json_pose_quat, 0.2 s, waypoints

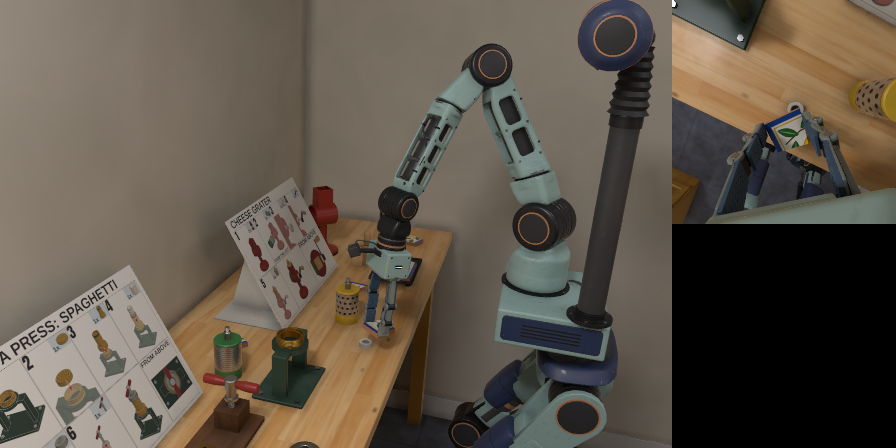R 363 138 76, 9 9 -99, 66 -75 -1, 58. Base. Camera 70 1398 782, 28 -90 -34, -95 -31 3
{"arm": {"position": [0.363, 0.138, 0.076], "rotation": [0.028, -0.933, -0.355, -0.060], "gripper": 0.058}, "base": [0.000, 0.000, 0.000]}

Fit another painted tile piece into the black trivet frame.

{"arm": {"position": [0.364, 0.076, 0.080], "rotation": [0.019, -0.957, -0.285, -0.060], "gripper": 0.049}}
